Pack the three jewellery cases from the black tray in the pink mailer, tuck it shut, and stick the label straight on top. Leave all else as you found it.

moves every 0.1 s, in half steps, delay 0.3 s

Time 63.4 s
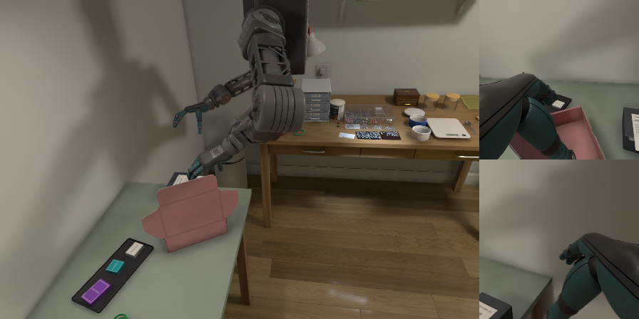C534 R427677584467576444407465508096t515488623i521606624m504606625r487607622e541628654 L458669485470592527587515547096t515512623i521394624m504394625r487393622e515579411

hold
Rm500498500
Ri498500500m500481499r500489501
Ri496500500m500456485r500458494
Ri495500500m502445462r502437467
Rm502459456r503449447
Ri498500500m502482469r502478457
Rr501496479
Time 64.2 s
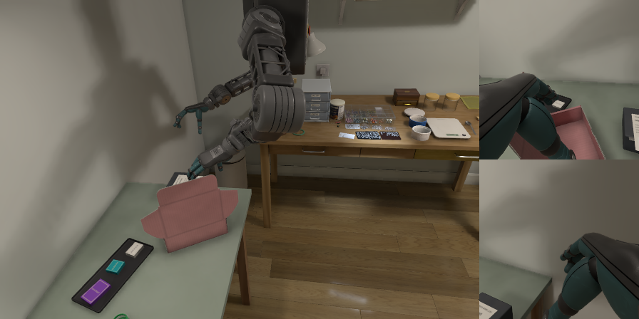C534 R427677584467576444407465508092t515488623i519606624m504584623r487590622e541628654 L458669485470592527587515547096t515512623i521394624m504394625r487393622e515579411

Rm500499494r500499493
Rt500501500i500499500m500500495r500500495
R502500509502500501500t500512501i500489501 L502500507498502499500
R504502522504498499500t500514501i500488501 L506502516496508501500e503512503
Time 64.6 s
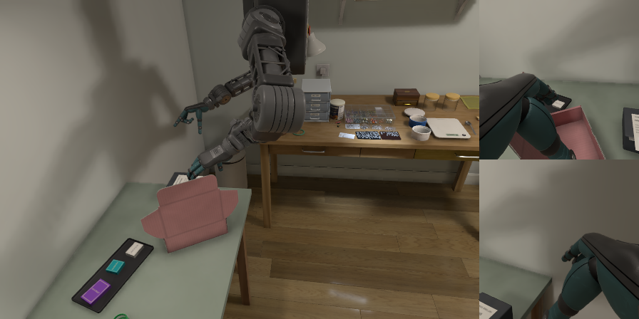C534 R427677584467576445407465508072t515488623i516605624m506543579r490540571e541628654 L458669485470592527587515547096t515512623i521394624m504394625r487393622e515579411

R509504546511496499500t500507502i500493502 L511504534493514504500e502526507
R511506570515496500500t500518501i500482501m500500498r500500498 L515504550490522505500
R516508588518496501500t500508500i500491500m501500500r500500499 L520506566488528505500
R518508595521494500500t501520499i501481499m500500498r500500498 L523506571486532504500
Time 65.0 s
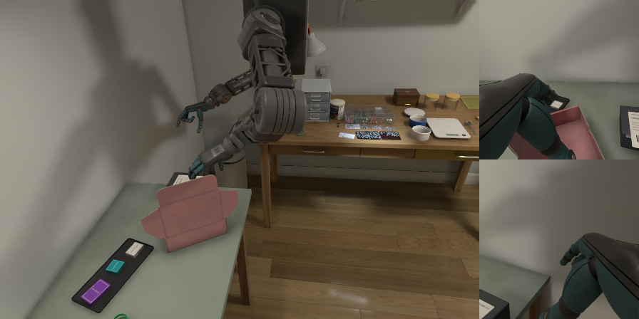C534 R428677587467578446407465506054t515500624i516594625m506544574r490540566e541627656 L459669488471592526589517543096t515512623i521394624m504394625r487393622e516580412

R517508599521494500500t500494499i500507499m500500501r500500501 L522506575484532506500
R515508600521494500500 L520506575484532506500
R519510599521494500500 L524508574486532506500
R517508599521494500500 L522508573486534506500
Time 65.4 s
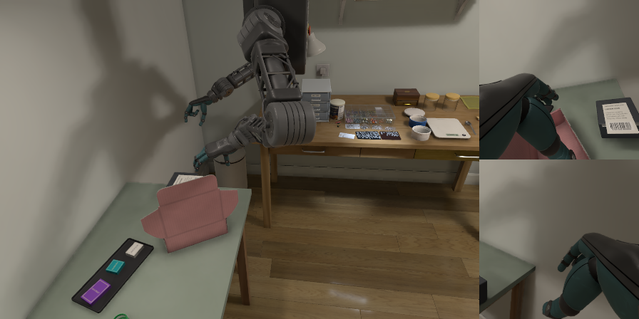C534 R431679607469585457407464497031t516515625i516578626m506544573r490540564e542617668 L463670502472593523595524521096t515512623i521394624m504394625r487393622e522590416

R517510599521494500500 L522506573486534506500
R517510599523494500500 L522506573486532506500
R518510597523494500500 L522508573484532506500
R519510599521494500500 L522508573484532504500
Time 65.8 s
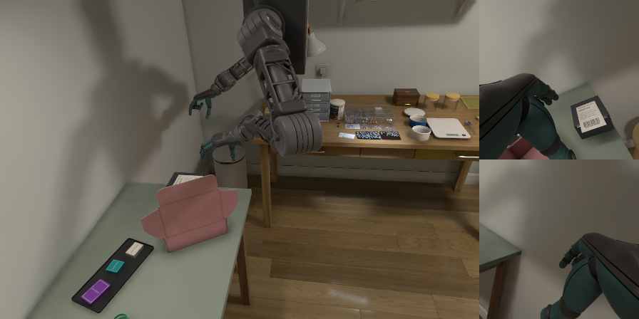C534 R435681629471590469407465487048t515504625i515589625m506544574r490540566e543604679 L468671518472594518595530494096t515512623i521394624m504394625r487393622e527602423

R517510599521494500500 L522506573486532504500
R517510599521494500500 L522506573486532506500
R517510599521494500500 L522506573484534506500
R519508599523494498500 L522508573484534504500e482542541
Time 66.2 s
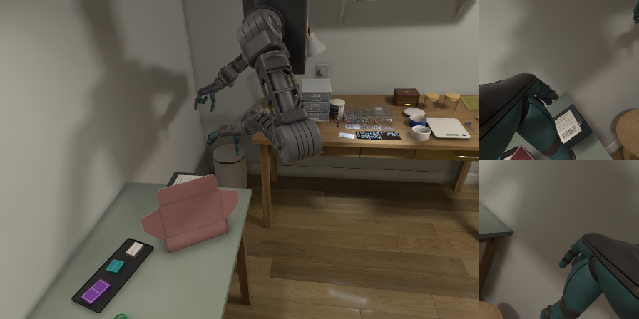C534 R438683649471594481408468479048t515503625i515589625m506544574r490540566e544594685 L472673532472595514590532471096t515512623i521394624m504394625r487393622e529611431

R517510599523494498500 L522508573486532504500e479540542
R517510599521494500500 L522506573486532506500e480538546
R518510595521494500500 L521506571486532506500
R518510589521496500500 L520506566486530504500
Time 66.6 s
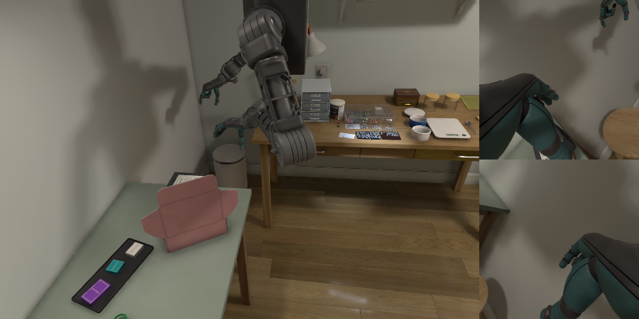C534 R443685674472596498409473468048t515503625i515589625m506544574r490540566e544587688 L477674550470595510577530444096t515512623i521394624m504394625r487393622e528621440

R513508570515496500500 L516506553489524503500
R508506550510498501500 L512504537493516502500
R502502528506498500500 L505502520496510501500
hold
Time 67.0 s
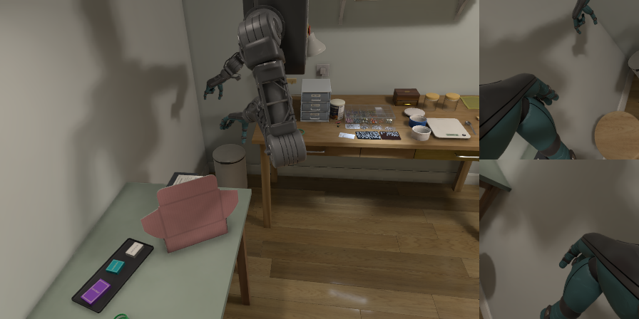C534 R447687694472595511410478461048t515503625i515589625m506544574r490540566e544584689 L482675565468594507560526425096t515512623i521394624m504394625r487393622e524629451

R499500502
L501500498
hold
B500500495
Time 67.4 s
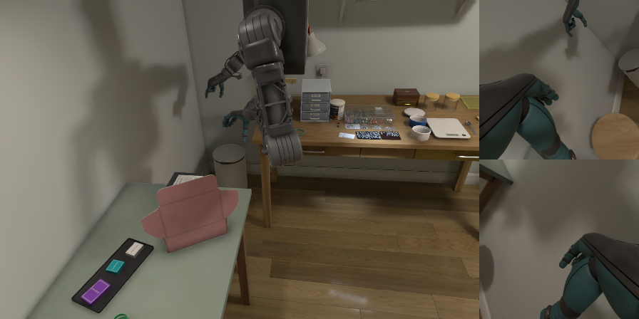C534 R447687699472595514411480459048t515503625i515589625m506544574r490540566e543584689 L483676569467594506555525420096t515512623i521394624m504394625r487393622e522631455

B500500483
B500500466
B500500451
B500500440
B500500434
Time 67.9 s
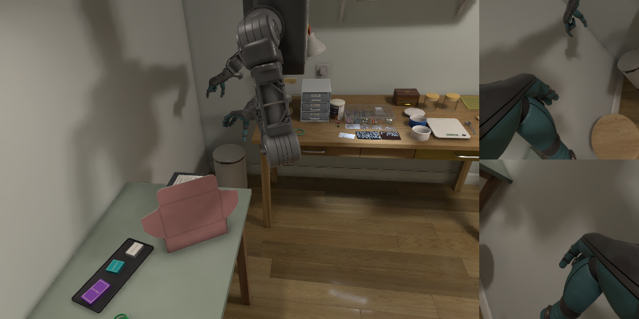C534 R450687701472595514410480461048t515503625i515589625m506544574r490540566e546584689 L483676570468594507554525419096t515512623i521394624m504394625r487393622e520631455

B500500433
B500500437
B500500446
B500500458
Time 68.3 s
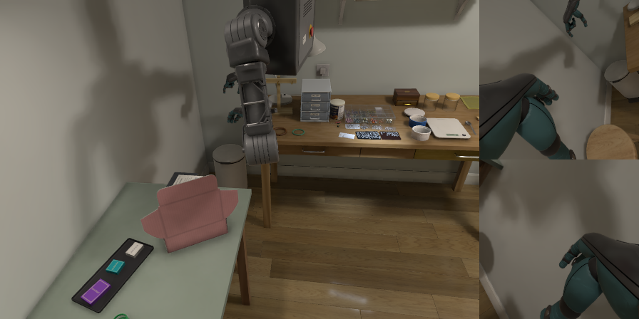C534 R473687711475595518406480474048t515503625i515589625m506544574r490540566e570584684 L487676577469594512542525412096t515512623i521394624m504394625r487393622e504631458

B500500473
hold
B500500498
B500500499
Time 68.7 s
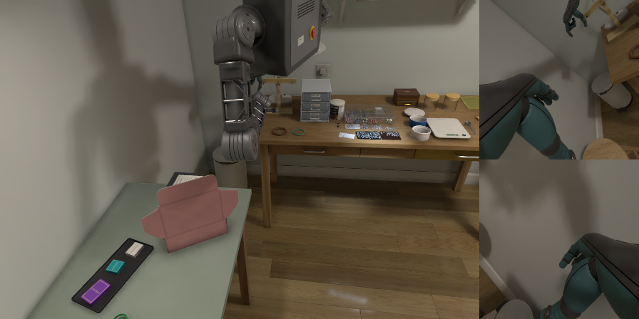C534 R505687719479595523402480493048t515503625i515589625m506544574r490540566e591584676 L493676585472594517524525406096t515512623i521394624m504394625r487393622e490631464

B500500496
B500500494
B500500492
B500500491
